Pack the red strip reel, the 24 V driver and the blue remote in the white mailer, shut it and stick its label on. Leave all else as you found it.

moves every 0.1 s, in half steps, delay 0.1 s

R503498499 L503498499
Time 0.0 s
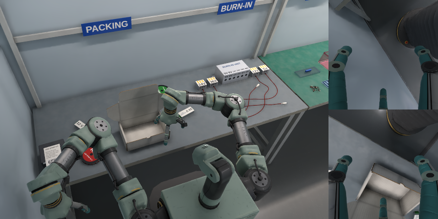C546 R520766463500600500407500464142t500418647i571541647m429541647e590712457 L425738340500600500593500535142t500582647i571459647m429459647e449696402

B503497499
B510489495
R503498499 B520477489
L508494507 B529466484
B537457480
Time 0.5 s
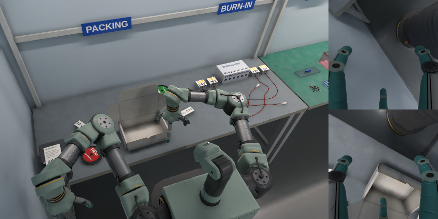C546 R530766475500600500405501467142t500418647i571541647m429541647e598712465 L431738355500600500595500532142t500582647i571459647m429459647e456696414

B541453478
B542451478
B540454479
B535459481
B527468485
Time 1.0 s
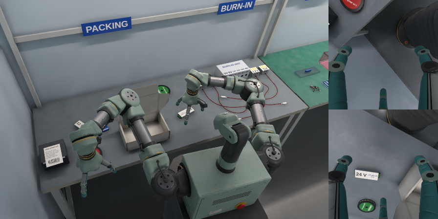C546 R553767501500600500404500474142t500418647i571541647m429541647e622712488 L447738388500600499597500526142t500582647i571459647m429459647e475696447

B518479490
B509491495
hold
hold
hold
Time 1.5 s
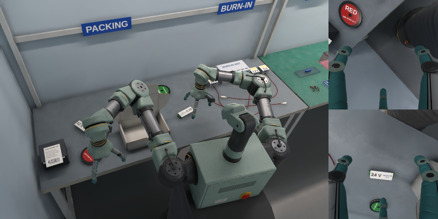C546 R559766506500600500403500475142t500418647i571541647m429541647e628712493 L450738395500600500597500524142t500582647i571459647m429459647e480696454

hold
hold
hold
hold
hold
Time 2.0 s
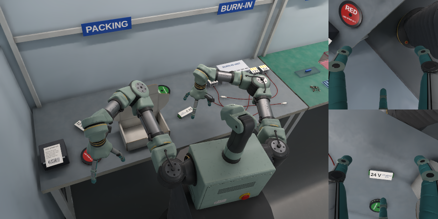C546 R560766507500600500403500476142t500418647i571541647m429541647e628712493 L451738396500600500597500524142t500582647i571459647m429459647e481696455

hold
hold
hold
hold
E509501
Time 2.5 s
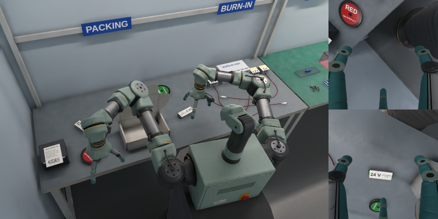C546 R559766507500600500403500476142t500418647i571541647m429541647e628712493 L451738395500600500597500524142t500582647i571459647m429459647e481696455

E532505
E562510
E584514
E586514
E564511
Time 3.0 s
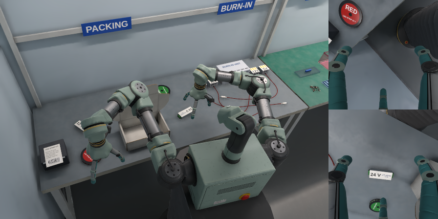C546 R559766507500600500403500476142t500418647i571541647m429541647e628712493 L451738395500600500597500524142t500582647i571459647m429459647e481696455

hold
hold
hold
hold
hold
hold
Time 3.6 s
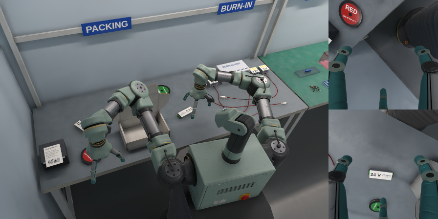C546 R559766507500600500403500476142t500418647i571541647m429541647e628712493 L451738395500600500597500524142t500582647i571459647m429459647e481696455

R494506511500504500500t500502500i498499500m502499500 L492480494496498510500t500497500i498501500m502501500
R484516524500510500500t500511500i491495500m509495500 L480460491488496522500t500489500i490506500m510506500
R473528541500516500500t500512500i490494500m510494500 L463430488475492544500t500495501i495503502m505503502
R468534550501520501500t500510500i491495500m509495500 L448406489465488559500t500488503i484509504m516509504
R470532549501518501500t500507499i491495499m509495499 L438386496455486572500t500499499i497502499m503502499
R475526541501516501500t500506500i491495500m509495500 L432374508449486577500i500500498m500500498
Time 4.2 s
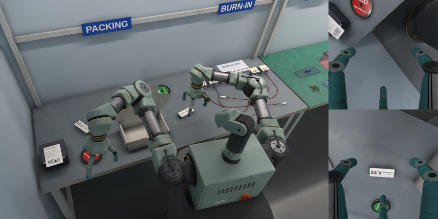C546 R555771514500600500401500484122t500431647i560535647m440535647e621715493 L443727393476596485592527527124t500571649i560465649m440465649e487700458

R486514522t500505500i491495500m509495500 L433370520445488581500t500502498i503498497m497498497e534612532
Rt500506500i490494500m510494500 L436372529444490583500t500499500i501499499m499500499e517628520
Rt500507500i490494500m510494500 L440374539444492583500t500489502i485509502m515509502e498640507
R501498499t500508500i490494500m510494500 L443378544442494581500t500498500i500500499m500500499
Rt500508500i496498500m504498500 L447380552441496580500i502499499m498498499
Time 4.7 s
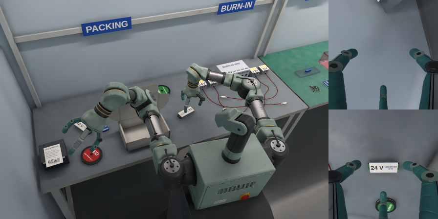C546 R552774518500600500401500490094t500441647i545526647m455526647e618717493 L428699398433556451558581512113t500567648i555468648m445469648e489724462

Rt500508500i496498500m504498500 L448384556440498578500
Rt500508500 L454386559438498580500
Rt500499500i496497499m504497499 L458388557437500581500
Rt500508499i485491497m515491497 L464394552438500577500m499500500e398620398
Rt500503500i497498500m503498500 L470406546440502573500e389600380
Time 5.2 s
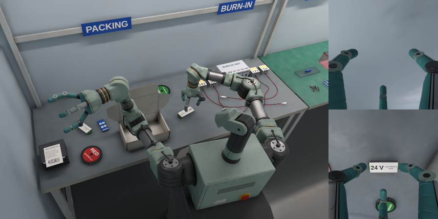C546 R552774518500600500401500490079t500449647i539523646m461523646e618717493 L418673410421487440505596473123t500570647i560465646m440465646e475751450

Rt500512499i491495499m509495499 L475432541440506570500
Rt500500501i508505501m492505501 L482464539434512567500
Rt500499500 L499502542428520564500
L519528551427528560500
Rt500498500 L544544571434540550500
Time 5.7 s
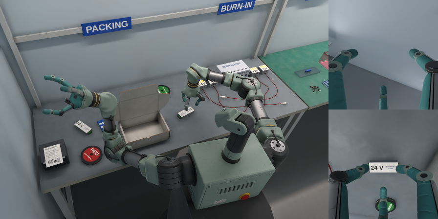C546 R552774518500600500401500490075t500454647i539523646m461523646e618717493 L414663421442424471456560433124t500570647i560465646m439465646e455773414

L564550594443550539500e482558347
L580550617454558528500e496536401
L587548633460562519500e498518438
L589546634460564516500e489502449
L585544627454564519500
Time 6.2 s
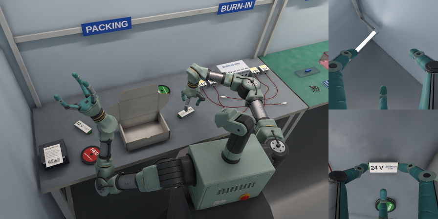C546 R552774518500600500401500490077t500453647i540523646m460523646e618717493 L428673444457411516423527442124t500570647i560465646m439465646e452781391

L583542620446568522500
L580538617439570523500
L578532614435568525500
L571530610432566527500
L564530603427562532500
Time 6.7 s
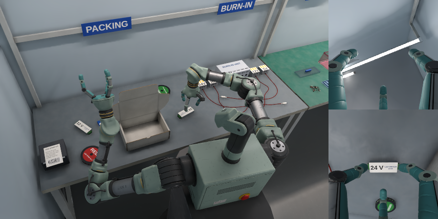C546 R552774518500600500401500490077t500453647i540523646m460523646e618717493 L446682470490423563402497481124t500570647i560465646m439465646e440766377

L557530590423560533500
L546530564425552531500
L536528540427546532500e461352485
L527530510427538529500e475368483
L517538489425532529500
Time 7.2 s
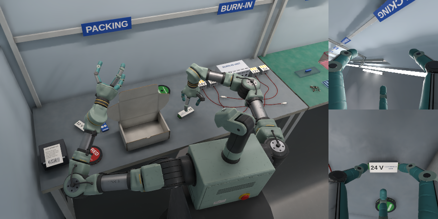C546 R552774518500600500401500490077t500453647i540523646m460523646e618717493 L458691487535467588407478529124t500570647i560465646m439465646e429736371

L506562472419520529500
L498590463416510531500
L488612459416500534500
L478626454417494536500
L467634449416490537500
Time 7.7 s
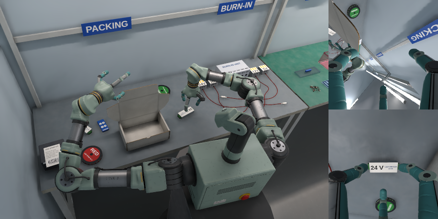C546 R552774518500600500401500490077t500453647i540523646m460523646e618717493 L459709482545527585416482551124t500570647i560465646m439465646e428723369

L456640440416490537500
L447636434419488534500
L442630431425490531500
L437622430429488527500
L433618426433488526500
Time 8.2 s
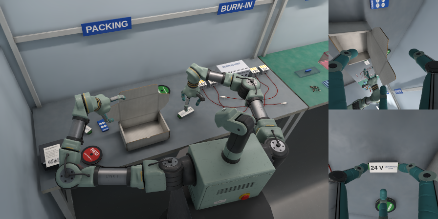C546 R552774518500600500401500490077t500453647i540523646m460523646e618717493 L447739469526578557415491552124t500570647i560465646m439465646e428722372

L429614421435488525500
L425614414437488525500
L426606413443488522500
L430594414449488519500
L442574426459492518500
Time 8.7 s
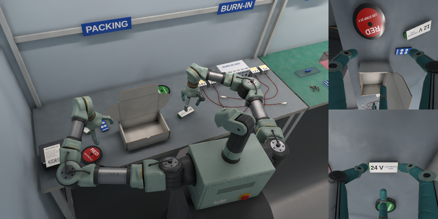C546 R552774518500600500401500490077t500453647i540523646m460523646e618717493 L431764452508598518412498547124t500570647i560465646m439465646e428723372

L456556440469494514500
L474534461480496508500
L489516480490498504500
L499502493
hold
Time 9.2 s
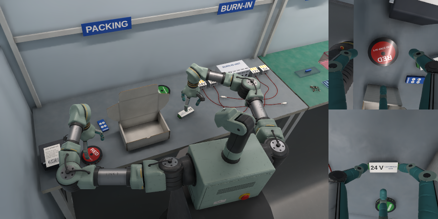C546 R552774518500600500401500490077t500453647i540523646m460523646e618717493 L423774441500600500410500544124t500570647i560465646m439465646e428724371

hold
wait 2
R504496496 L504494499
R504494496
hold
L503494497
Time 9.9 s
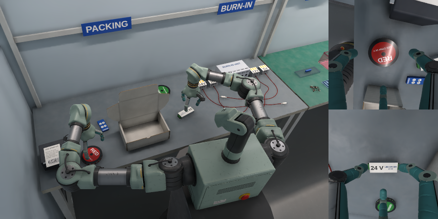C546 R552774518500600500401500490077t500453647i540523646m460523646e619717493 L423774442500600500410500544124t500570647i560465646m439465646e428724371

hold
hold
hold
L501528499
L501560499
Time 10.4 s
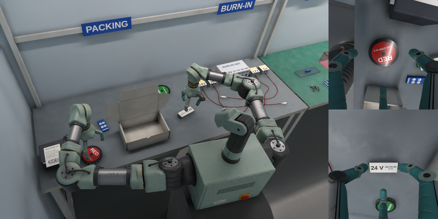C546 R552773518500600500401500490077t500453647i540523646m460523646e619716493 L423774441500600500410500544124t500570647i560465646m439465646e428724371

L501590499
L503596500
L503584500
L503564500
L503536497
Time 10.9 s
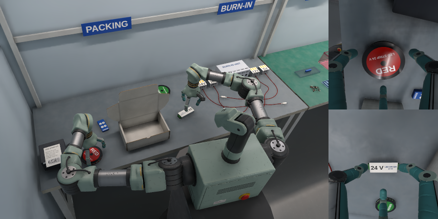C546 R552774518500600500401500490077t500453647i540523646m460523646e619716493 L423792442500600500410500544124t500570647i560465646m439465646e428728371

hold
L503502497
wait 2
Lt500491500i492505500m508504500
Lt500488500i489506500m511506500
Lt500489500i490506500m511506500
